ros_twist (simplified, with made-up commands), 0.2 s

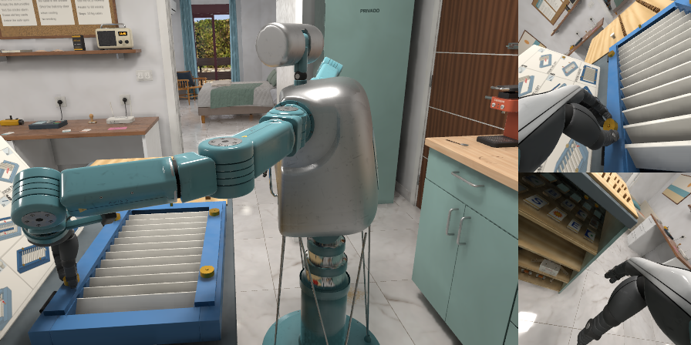R 262 -394 795, -8 0 -100, 100 0 -8, 96, tips 15 -12 123, 21 106 124, 4 106 125. L 399 645 948, 0 0 -100, -74 67 0, 20, tips 17 -28 124, 21 -65 126, 4 -62 125. Base. Camera -103 1096 1340, 27 -90 -33, -96 -28 -2

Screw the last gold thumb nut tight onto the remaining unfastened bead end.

right_twist: {linear: {x: 0.000, y: 0.000, z: 0.000}, angular: {x: 0.00, y: 0.00, z: 0.00}}
right_gripper: {position: 0.096}
right_thumb: {thumb_x: 0.000, thumb_y: 0.000, thumb_z: 0.000}
right_index: {index_x: 0.000, index_y: 0.000, index_z: 0.000}
right_middle: {middle_x: 0.000, middle_y: 0.000, middle_z: 0.000}
left_twist: {linear: {x: 0.005, y: -0.003, z: -0.002}, angular: {x: 0.00, y: -0.02, z: 0.74}}
left_gripper: {position: 0.023}
left_thumb: {thumb_x: 0.000, thumb_y: 0.010, thumb_z: -0.001}
left_index: {index_x: 0.001, index_y: -0.012, index_z: -0.003}
left_middle: {middle_x: -0.001, middle_y: -0.013, middle_z: 0.002}
cmd_vel: {linear: {x: 0.000, y: 0.000}, angular: {z: 0.00}}
